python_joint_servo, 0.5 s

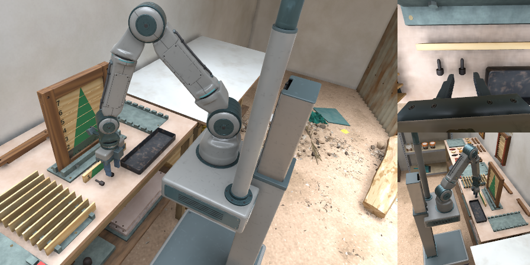R joints -19 37 11 127 -23 17 46, 403 189 39, 0 0 -100, 7 -100 0, 42. Torso joints 537. Base. Camera -167 770 827, 30 -74 -60, -89 -45 10
arm.servo_j([-0.340, 0.651, 0.189, 2.217, -0.394, 0.305, 0.802])
arm.gripper.move(0.042)
torso.move(0.537)
base.move(0.000, 0.000, 0.000)

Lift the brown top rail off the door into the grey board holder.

arm.servo_j([-0.030, 0.425, 0.477, 2.176, -0.333, 0.616, 0.312])
arm.gripper.move(0.044)
